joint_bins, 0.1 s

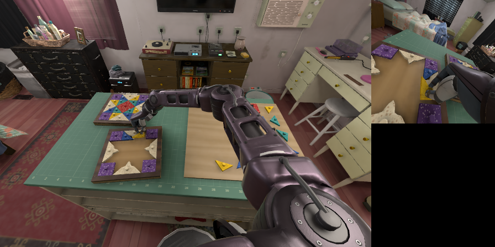R joints 79 30 -99 68 113 -39 -17, 581 -44 912, -19 18 -97, 70 72 0, 1, tips 13 28 105, 13 47 106, 5 37 61, -8 33 54, -18 33 49. Torso joints 702. Base. Head -28 48. Camera 116 -33 1423, 59 -32 -74, -47 -88 0

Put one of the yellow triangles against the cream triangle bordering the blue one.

129 128 123 131 122 135 141 0 128 128 128 128 128 128 128 128 128 128 128 128 128 128 128 128 128 128 128 128 128
